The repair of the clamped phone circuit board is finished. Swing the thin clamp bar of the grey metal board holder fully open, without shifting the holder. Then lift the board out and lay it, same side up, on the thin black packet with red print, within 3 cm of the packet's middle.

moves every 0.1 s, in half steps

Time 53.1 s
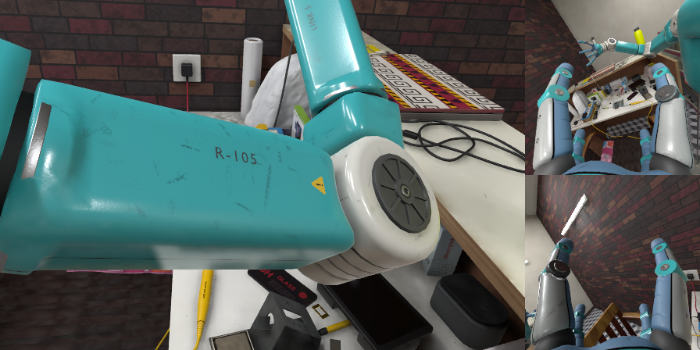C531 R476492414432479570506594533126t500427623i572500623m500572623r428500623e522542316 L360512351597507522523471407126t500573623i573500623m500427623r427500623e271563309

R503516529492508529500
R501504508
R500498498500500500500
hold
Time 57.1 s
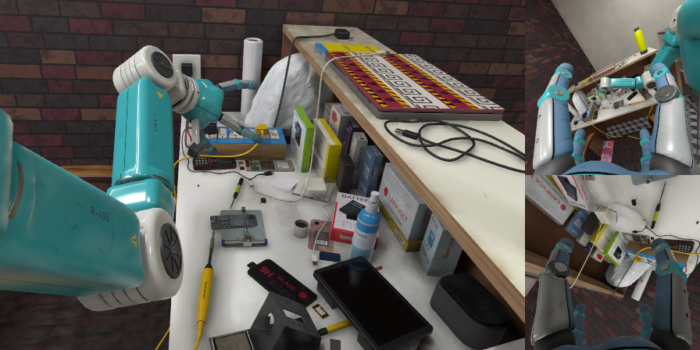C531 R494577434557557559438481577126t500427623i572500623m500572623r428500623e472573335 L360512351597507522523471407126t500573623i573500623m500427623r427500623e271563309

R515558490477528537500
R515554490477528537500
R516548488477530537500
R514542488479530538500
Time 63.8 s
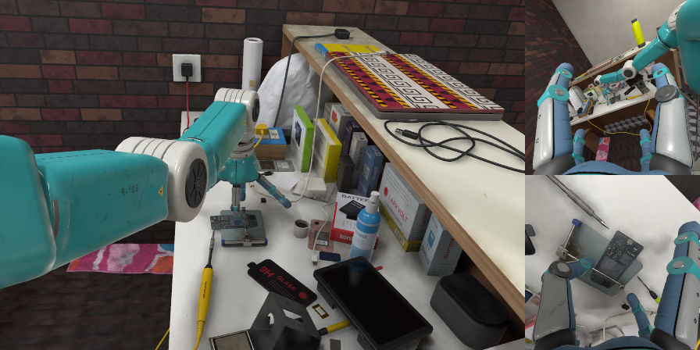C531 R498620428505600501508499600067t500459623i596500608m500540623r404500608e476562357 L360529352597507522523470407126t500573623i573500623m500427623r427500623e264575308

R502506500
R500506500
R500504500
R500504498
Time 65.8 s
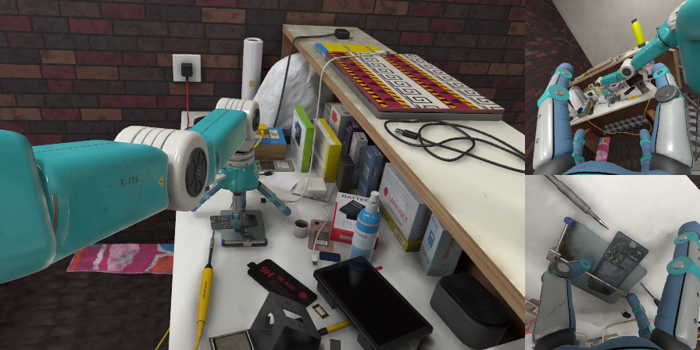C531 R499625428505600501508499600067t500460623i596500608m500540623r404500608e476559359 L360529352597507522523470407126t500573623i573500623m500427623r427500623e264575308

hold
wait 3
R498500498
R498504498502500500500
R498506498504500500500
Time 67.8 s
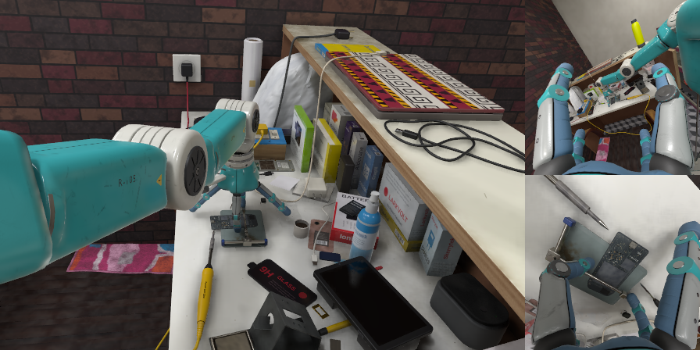C531 R499625428505600502507498600067t500460622i596500608m500540623r404500608e476559359 L360529351597507522523471407126t500573623i573500623m500427623r427500623e264575308

R499534496t500504501m500495500
R499536494
Rt500504501m500495500
R498536498t500503501m500500499
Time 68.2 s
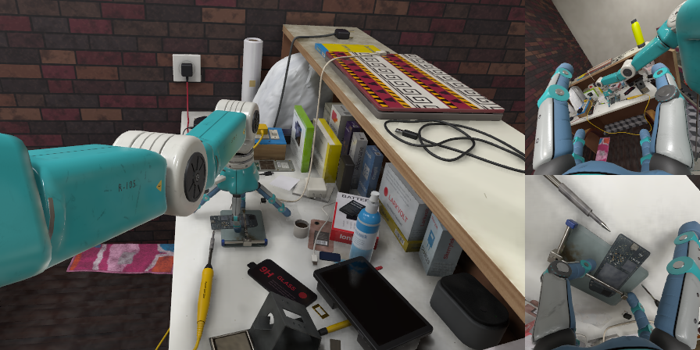C531 R499625427505600501507498600063t500462622i596500608m500538623r404500608e476561358 L360529351597507522523471407126t500573623i573500623m500427623r427500623e264575308

Rt500509499i498500502m500483496r502500502
Rt500521494i495500504m500467487r505500504
Rt500530489m500456478
Rt500528490i495500504r505500504
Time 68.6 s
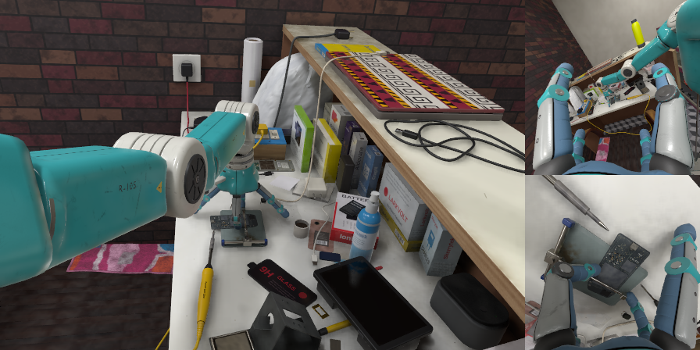C531 R498625428505600503507497600047t500474619i593500612m500534622r407500612e476561358 L360529351597507522523470407126t500573623i573500623m500427623r427500623e264575308

Rt500514496i495500504m500465484r505500504
Rt500500501i495500504m500477492r505500504
Rt500492504i494500504m500486497r506500504
Rt500488505i494500504m500492499r506500504
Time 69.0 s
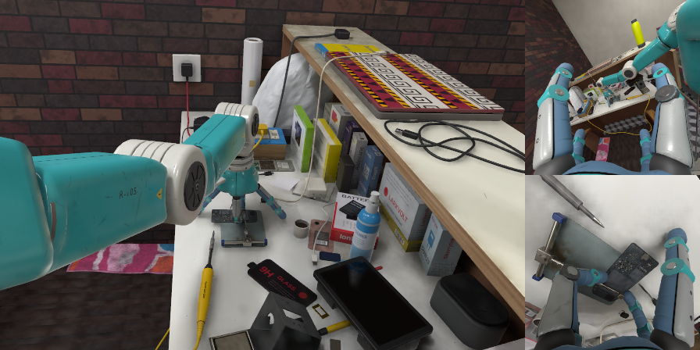C531 R499626429506600506507494600035t500482616i587500616m500530620r413500616e476563357 L360529351597507522523470407126t500573623i573500623m500427623r427500623e264575308

Rt500486506i494500504m500496500r506500504
Rt500485506i494500503m500499501r506500503
Rt500484507i497500501m500501502r502500501
Rt500483507i500500499m500503502r499500499
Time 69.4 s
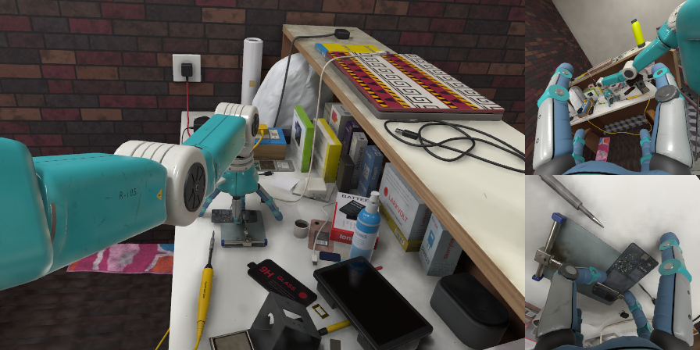C531 R498626429505600506508494600037t500480616i582500619m500530621r419500620e476563357 L360529351597507522523470407126t500573623i573500623m500427623r427500623e264575308

Rt500482507i503500498m500504502r496500498
Rt500487507i505500497m500501502r495500497
Ri506500496r494500496
Ri506500496m500501502r494500496
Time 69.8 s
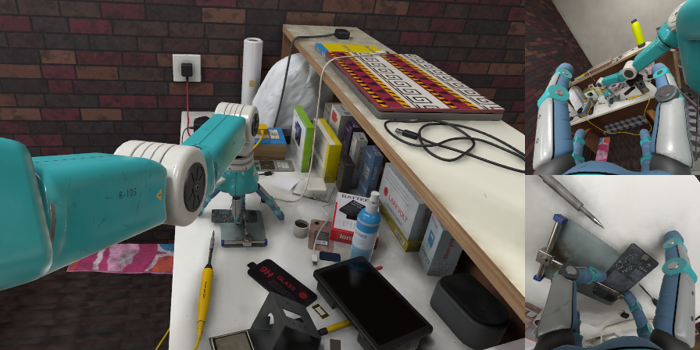C531 R498626428505600506508494600037t500480617i586500616m500531621r414500617e476563357 L360529351597507522523470407126t500573623i573500623m500427623r427500623e264575308

Ri505500497r495500496
R500526486496502501500t500485506i504500497m500502501r495500497
R500522486498506502500t500483506i505500496m500505502r495500496
R499520488498508502500t500481506i506500495m500506502r494500495
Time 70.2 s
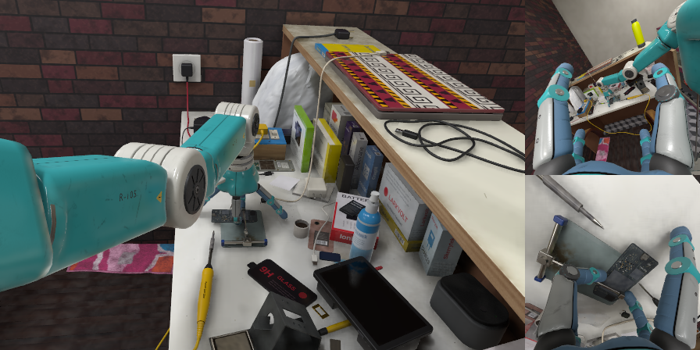C531 R498626428505600506510494599038t500480617i591500612m500532622r408500612e476565356 L360529351597507522523470407126t500573623i573500623m500427623r427500623e264575308

R499518488500506502500t500481506i505500496m500506502
R499518488500504502500t500477507m500505501
R499518490498502502500t500474507
Rt500471507m500501500
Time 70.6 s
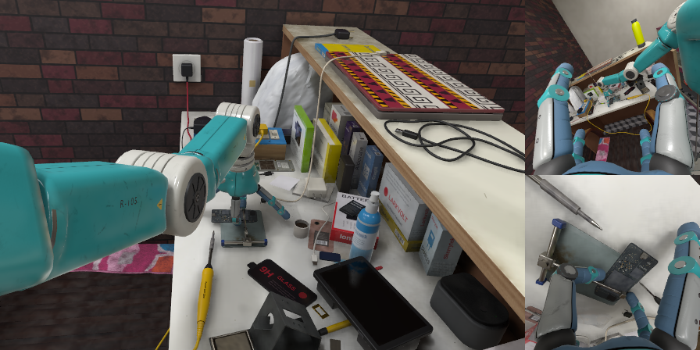C531 R498626428504600506513493599048t500477618i596500609m500538623r404500609e476565356 L360529351597507522523470407126t500573623i573500623m500427623r427500623e264575308

Rt500468507
Rt500468505
Rt500468504
Rt500486505m500496500
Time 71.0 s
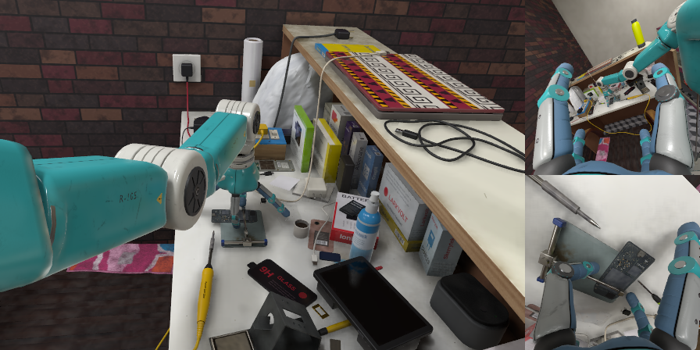C531 R498624428504600506513494599059t500466621i596500609m500539623r404500609e476564356 L360529351597507522523470407126t500573623i573500623m500427623r427500623e264575308

R503530492500500500500t500498503m500495500
R504532499502500500500t500501502m500495500
R507536505506500499500t500502502m500494500
R509538511m500494500
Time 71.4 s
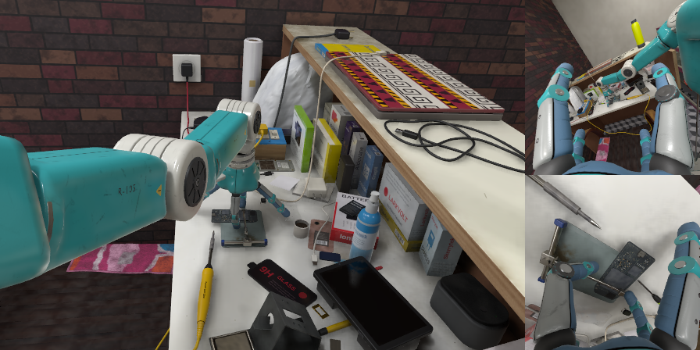C531 R498624429504600506513494599054t500466622i596500609m500534623r404500609e476562357 L360529350597507522523471407126t500573623i573500623m500427623r427500623e264575308

R510542513508498497500
R512544516t500504501m500497500
hold
R511548507t500502500m500498499
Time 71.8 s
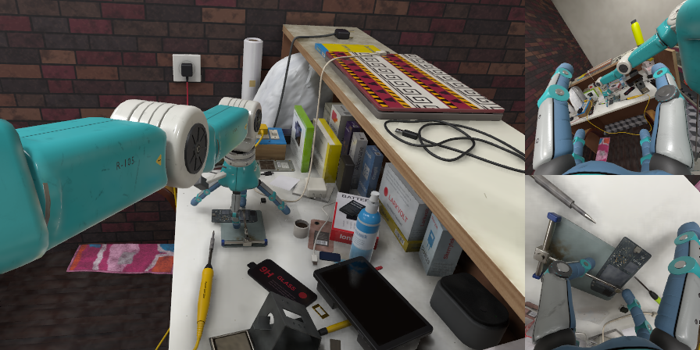C531 R498624430504600506513493599055t500460623i596500609m500529623r404500609e476553361 L359529350597507522523471407126t500573623i573500623m500427623r427500623e264575308

Rt500502500i499500501r501500501
Ri498500502r502500502
hold
R510544503506500499500r502500502
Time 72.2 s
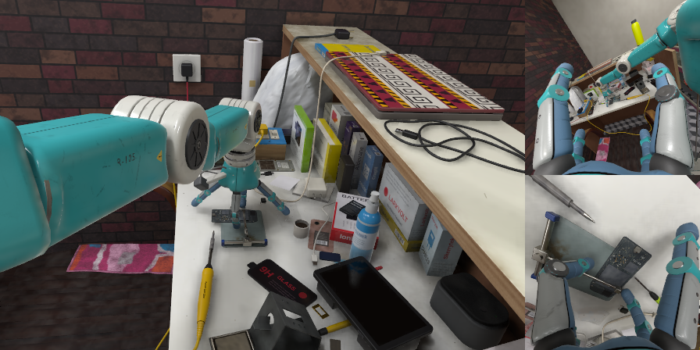C531 R498625430504600506513493599055t500459621i595500610m500528623r405500610e476552361 L360529351597507522523471407126t500573623i573500623m500427623r427500623e264575308

R508546497504502499500
R506546497504502499500i499500501
Rr500500499
hold
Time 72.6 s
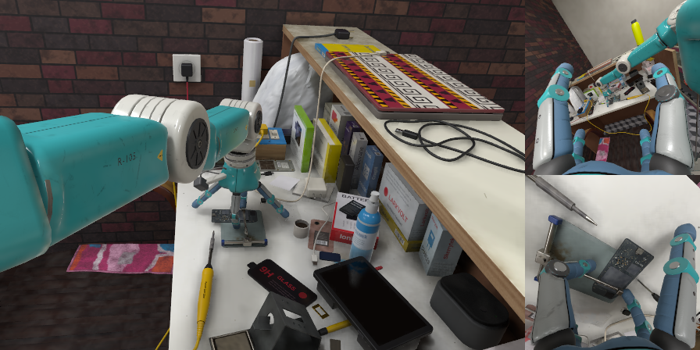C531 R498625430503600505515495599052t500462620i594500611m500528623r406500611e476551361 L360529351597507522523471407126t500573623i573500623m500427623r427500623e264575308

Ri501500499
hold
hold
R506546499506500499500i499500500e498556480
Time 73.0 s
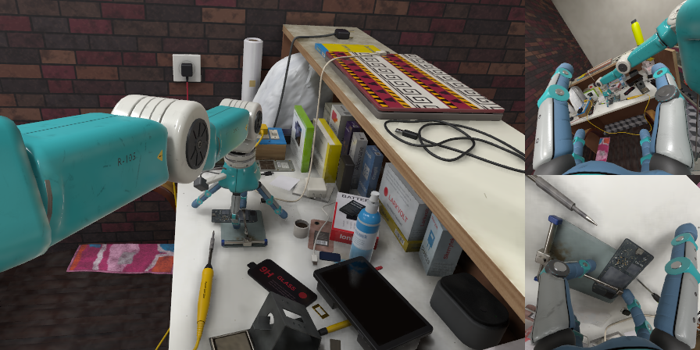C531 R498625430503600505515495599052t500462620i594500610m500528623r409500613e476551361 L360529351597507522523471407126t500573623i573500623m500427623r427500623e264575308

R503546492i499500501e496590465
R502548486506502501500e495594461
R502548484e496578465
R502548486e497556473
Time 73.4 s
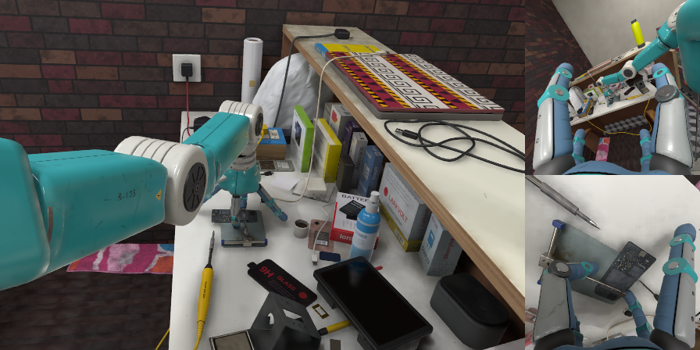C531 R499625428502600506516493599052t500467619i594500611m500533623r409500613e476563357 L360529351597507522523471407126t500573623i573500623m500427623r427500623e264575309

Ri501500499
Ri501500499
hold
hold
R501548488506502499500i499500501
